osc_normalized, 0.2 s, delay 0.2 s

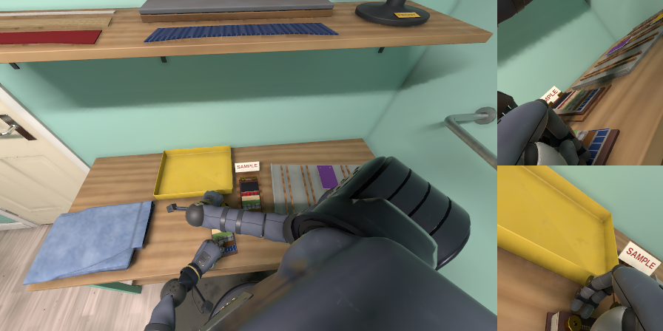R 477 -172 48, 3 -4 -100, 64 -76 5, 26, tips 15 26 125, 24 67 125, 6 67 125, -10 40 66, -21 39 60. L 315 -107 17, 11 -49 -87, -20 84 -50, 0, tips 21 -44 80, 17 -50 125, 6 -44 74, -10 -40 66, -22 -38 60. Base. Head -42 52. Camera 106 -50 795, 46 -41 -79, -67 -74 0

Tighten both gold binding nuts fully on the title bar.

[-0.001, -0.007, 0.003, -0.003, -0.001, 0.191, 0.46, 0.000, 0.000, 0.000, 0.000, 0.000, 0.000, 0.000, 0.000, 0.000, 0.000, 0.000, 0.000, 0.000, 0.000, 0.000, 0.000, 0.000, 0.000, 0.000, 0.000, 0.000, 1.00, 0.000, 0.000, 0.000, 0.000, 0.000, 0.000, 0.000, 0.000, 0.000, 0.000, 0.000, 0.000, 0.000, 0.000, 0.000, 0.000, 0.000, 0.000, 0.000, 0.000]
